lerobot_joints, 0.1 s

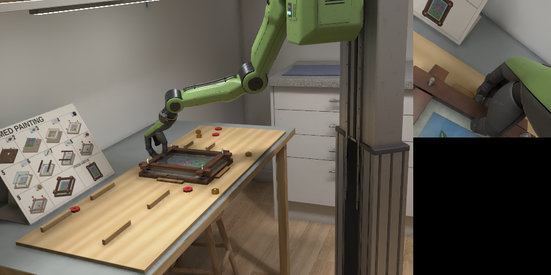R joints 14 19 68 -58 38, 523 -368 59, -9 6 -99, 78 -62 -11, 21, tips 13 25 124, 24 61 125, 6 61 124, -10 43 56. Torso joints 887. Base. Camera 605 1339 648, -15 -94 -30, -98 18 -7
{"j1.pos": 13.9, "j2.pos": 19.4, "j3.pos": 67.9, "j4.pos": -57.7, "j5.pos": 37.7, "grip.pos": 22, "thumb_x.pos": 13.2, "thumb_y.pos": 25.1, "thumb_z.pos": 124.4, "index_x.pos": 23.9, "index_y.pos": 60.8, "index_z.pos": 124.7, "middle_x.pos": 6.3, "middle_y.pos": 61.3, "middle_z.pos": 124.4, "ring_x.pos": -10.0, "ring_y.pos": 42.8, "ring_z.pos": 56.2, "t1.pos": 887.2, "forward.pos": 0.0, "left.pos": 0.0, "turn_left.pos": 0.0}

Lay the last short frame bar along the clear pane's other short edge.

{"j1.pos": 14.0, "j2.pos": 19.3, "j3.pos": 67.7, "j4.pos": -57.6, "j5.pos": 37.7, "grip.pos": 27, "thumb_x.pos": 13.2, "thumb_y.pos": 22.1, "thumb_z.pos": 124.4, "index_x.pos": 23.8, "index_y.pos": 64.8, "index_z.pos": 124.7, "middle_x.pos": 6.3, "middle_y.pos": 65.3, "middle_z.pos": 124.4, "ring_x.pos": -10.0, "ring_y.pos": 42.8, "ring_z.pos": 56.1, "t1.pos": 887.1, "forward.pos": -0.3, "left.pos": 0.0, "turn_left.pos": 0.0}
